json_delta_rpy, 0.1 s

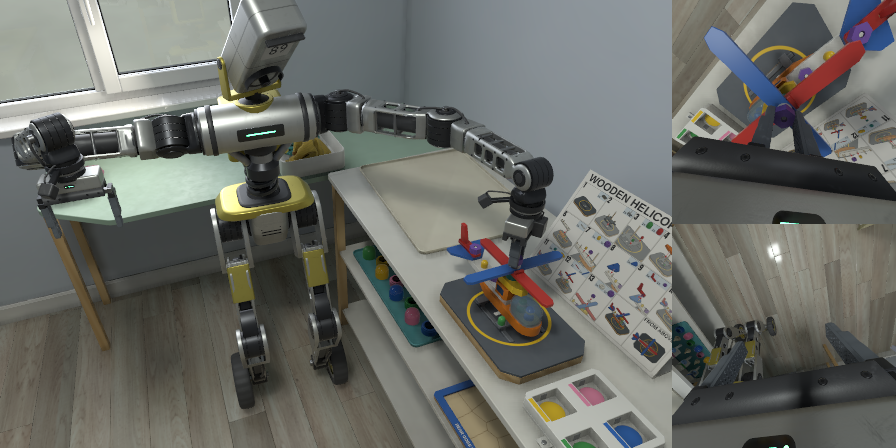R 330 -399 339, 0 0 -100, 0 -100 0, 110. L 551 478 199, 0 0 -100, -64 77 0, 25. Base. Camera 1312 -118 917, -80 20 -57, 27 96 -4

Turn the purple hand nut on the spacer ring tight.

{"left": {"position": {"x": 0.2, "y": -0.1, "z": -0.3}, "rotation": {"roll": 0.0, "pitch": 0.0, "yaw": -2.3}, "grip": 0.18}}
